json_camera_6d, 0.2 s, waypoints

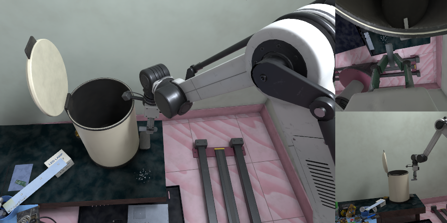R -68 65 938, -11 69 72, 1 -72 69, 17. Camera 1315, 3 -59 -81
{"arm": {"position": [-0.068, 0.065, 0.938], "rotation": [-0.994, -0.084, -0.075, 0.009, -0.722, 0.692], "gripper": 0.017}}

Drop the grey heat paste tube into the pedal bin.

{"arm": {"position": [-0.070, 0.021, 0.888], "rotation": [-0.993, -0.086, -0.077, 0.009, -0.722, 0.692], "gripper": 0.010}}
